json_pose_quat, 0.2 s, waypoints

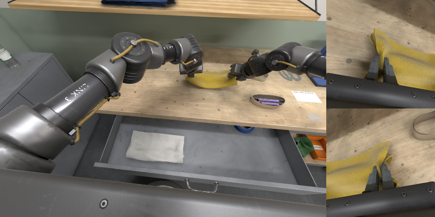R 742 -314 218, 61 13 -78, 0 -99 -17, 9. L 741 -89 217, 61 -14 -78, 0 -98 18, 11. Base. Head 6 54. Camera 123 8 712, 58 6 -81, 10 -100 0
{"right": {"position": [0.742, -0.314, 0.218], "rotation": [0.081, -0.942, 0.029, -0.324], "gripper": 0.009}, "left": {"position": [0.741, -0.089, 0.217], "rotation": [0.085, 0.942, 0.027, 0.323], "gripper": 0.011}, "base": [0.000, 0.000, 0.000], "head": [0.100, 0.949]}

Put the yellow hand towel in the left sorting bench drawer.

{"right": {"position": [0.725, -0.316, 0.238], "rotation": [0.080, -0.947, 0.029, -0.311], "gripper": 0.001}, "left": {"position": [0.726, -0.091, 0.238], "rotation": [0.081, 0.945, 0.027, 0.314], "gripper": 0.006}}
